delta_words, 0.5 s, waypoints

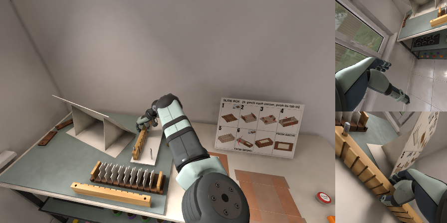R -142 615 607, 2 100 -1, -99 2 14, 35, tips 13 15 105, 19 63 105, 6 63 105, -9 34 55. L -461 342 -220, 0 100 -1, 72 -1 -69, 81, tips 13 10 103, 18 -89 104, 3 -89 105, -11 -90 102. Base. Head -61 38. Camera 693, 0 61 79, 100 0 0

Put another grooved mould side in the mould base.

R left 7 up 116 near 10 tipaway 0 open 1t500500500i500501500m500500500r500500500 L right 0 tipaway 0 B500500500
